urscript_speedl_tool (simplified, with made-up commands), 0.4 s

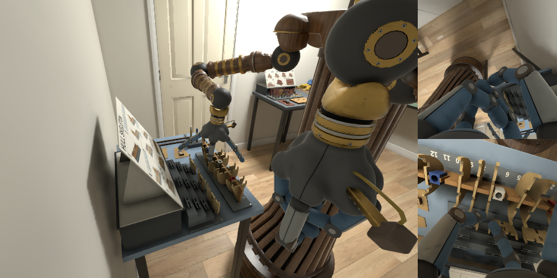R 29 519 766, -10 99 2, -14 1 -99, 12, tips 0 -16 179, 144 0 159, 0 16 178, -145 0 158. L 161 288 212, 1 100 0, -73 1 -68, 4, tips 0 16 166, -25 0 113, -1 -7 177, 15 0 151. Base. Camera 645, 2 49 87, 100 -4 0

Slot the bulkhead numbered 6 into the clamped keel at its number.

right: speedl(in_tool([0.010, 0.073, -0.012, 0.08, -0.04, 0.70]), a=5)
right: rq_move(239)
right: set_thumb([0.000, 0.000, 0.000])
right: set_index([0.000, 0.000, 0.000])
right: set_middle([0.000, 0.000, 0.000])
right: set_ring([0.000, 0.000, 0.000])
left: speedl(in_tool([0.000, 0.000, 0.000, 0.00, 0.00, 0.00]), a=5)
left: rq_move(249)
left: set_thumb([0.000, 0.003, 0.006])
left: set_index([0.000, 0.000, 0.000])
left: set_middle([0.000, 0.000, 0.000])
left: set_ring([0.000, 0.000, 0.000])
set_base([0.000, 0.000, 0.000])
